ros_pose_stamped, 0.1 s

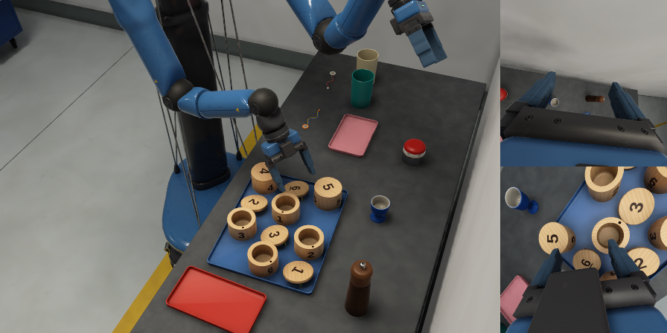R 586 3 102, 49 12 -86, 0 -99 -14, 84. L 736 254 471, 75 4 -66, 44 -77 45, 94. Camera 1418 -508 1146, -64 29 -71, 47 88 -6
right_pose: {position: {x: 0.5860, y: 0.0033, z: 0.1020}, orientation: {x: -0.965, y: 0.020, z: -0.253, w: 0.069}}
right_gripper: {position: 0.0837}
left_pose: {position: {x: 0.7364, y: 0.2538, z: 0.4713}, orientation: {x: 0.855, y: 0.313, z: 0.395, w: 0.120}}
left_gripper: {position: 0.0940}

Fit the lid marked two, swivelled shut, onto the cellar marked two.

right_pose: {position: {x: 0.5598, y: -0.0378, z: 0.0979}, orientation: {x: -0.965, y: 0.055, z: -0.255, w: 0.039}}
left_pose: {position: {x: 0.7369, y: 0.2548, z: 0.4708}, orientation: {x: 0.855, y: 0.314, z: 0.395, w: 0.120}}
